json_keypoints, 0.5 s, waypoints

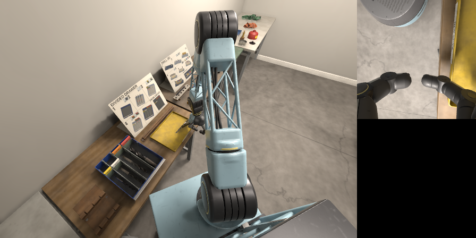R 532 -184 41, -17 -10 -98, 84 50 -20, 17, tips 0 -21 158, 30 125 157, 0 19 160, -30 125 157. Camera 12 176 941, 59 -23 -78, -36 -93 0
{"arm": {"points": [552.8, -172.1, 158.2, 516.8, -192.9, 44.1, 547.9, -174.6, 36.9], "thumb": [0.0, -21.1, 157.8], "index": [30.3, 125.0, 156.6], "middle": [0.0, 19.0, 160.4], "ring": [-30.3, 125.1, 156.6]}}

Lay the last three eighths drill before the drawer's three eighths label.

{"arm": {"points": [596.6, -131.4, 173.0, 576.5, -143.0, 53.8, 608.7, -124.0, 52.4], "thumb": [0.0, -21.4, 158.3], "index": [30.3, 124.4, 157.3], "middle": [0.0, 18.9, 159.9], "ring": [-30.3, 125.1, 157.1]}}
